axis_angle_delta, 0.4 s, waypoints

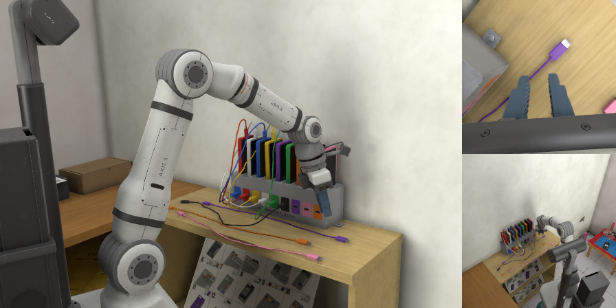R 591 24 78, 23 -10 -97, -36 -93 1, 22. Camera -184 -921 532, 45 86 -24, 88 -47 -4

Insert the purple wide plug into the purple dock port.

position: 1.0 -2.0 -1.3; rotation: -0.01 -0.04 -1.00 26.7
